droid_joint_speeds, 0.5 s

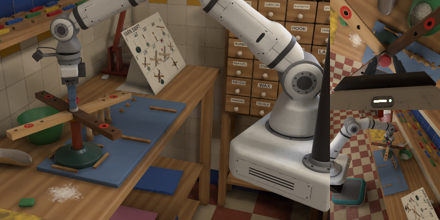R joints -32 45 72 0 63 164, 613 350 1012, 0 0 -100, 75 -67 0, 45. Torso joints 543. Base. Camera -372 1139 1539, 57 -71 -41, -78 -62 -1

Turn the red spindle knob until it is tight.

[0.00, 0.00, 0.01, 0.00, -0.01, -1.38, 0.59, 0.000, 0.000, 0.000, 0.000]
